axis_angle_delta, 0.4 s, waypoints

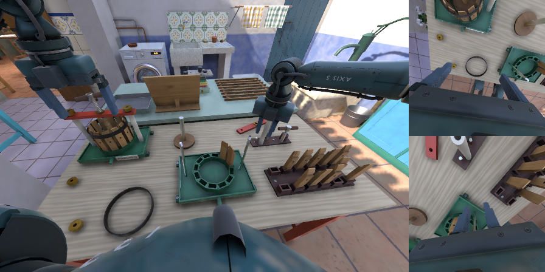R 514 -161 178, -1 0 -100, -42 -91 1, 31. L 369 337 319, -2 1 -100, 26 -96 -1, 110. Base. Head 7 43. Camera 112 10 508, 73 9 -68, 12 -99 0

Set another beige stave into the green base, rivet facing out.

right position: -1.3 -5.8 0.0; rotation: -0.01 -0.02 -1.00 27.2
left position: 0.0 0.0 0.0
base: 0.0 0.0 0.0
